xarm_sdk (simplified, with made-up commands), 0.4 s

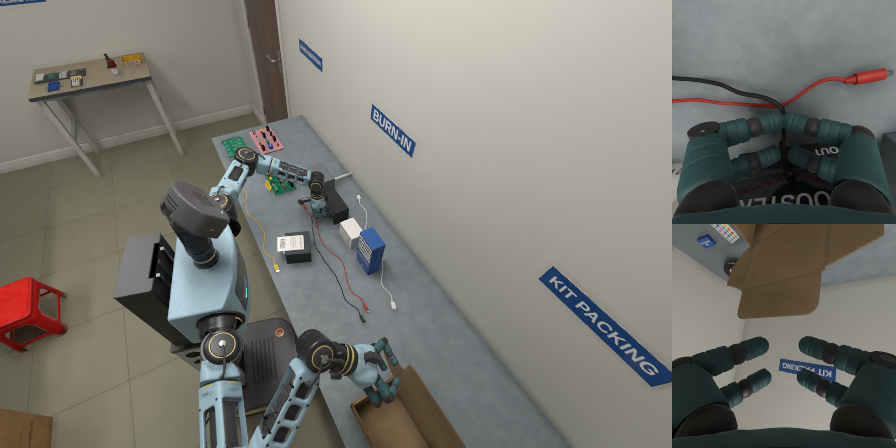R 463 -387 393, 77 -28 -58, 24 96 -14, 25, tips 19 -20 109, 19 20 109, -19 20 109, -19 -20 109. L 438 442 27, 0 0 -100, -5 100 0, 0, tips 19 5 109, 19 -7 109, -19 -11 108, -19 11 108. Base. Camera 279 -507 1146, 16 61 -78, 97 -23 2
right.set_servo_cartesian([462.8, -387.5, 393.4, -166.4, 53.7, 177.1])
right.set_gripper_position(188)
right.move_thumb(18.6, -20.5, 108.8)
right.move_index(18.6, 20.4, 109.1)
right.move_middle(-18.6, 20.4, 109.1)
right.move_ring(-18.6, -20.5, 109.1)
left.set_servo_cartesian([437.7, 442.4, 27.0, 179.9, 0.2, -177.1])
left.set_gripper_position(0)
left.move_thumb(18.6, 5.3, 109.2)
left.move_index(18.6, -6.7, 109.3)
left.move_middle(-18.6, -10.6, 108.1)
left.move_ring(-18.6, 11.1, 108.0)
base.move(0.0, 0.0, 0.0)

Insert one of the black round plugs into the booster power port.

right.set_servo_cartesian([463.4, -387.3, 393.2, -166.4, 53.6, 177.0])
right.set_gripper_position(191)
right.move_thumb(18.6, -20.2, 108.0)
right.move_index(18.6, 20.5, 108.7)
right.move_middle(-18.6, 20.5, 108.7)
right.move_ring(-18.6, -20.5, 108.7)
left.set_servo_cartesian([443.2, 443.7, 27.9, 179.9, 0.2, -177.1])
left.set_gripper_position(2)
left.move_thumb(18.6, -3.8, 101.0)
left.move_index(18.6, 6.9, 97.7)
left.move_middle(-18.6, 2.1, 98.5)
left.move_ring(-18.6, -0.5, 99.2)
base.move(0.2, -0.1, 0.0)
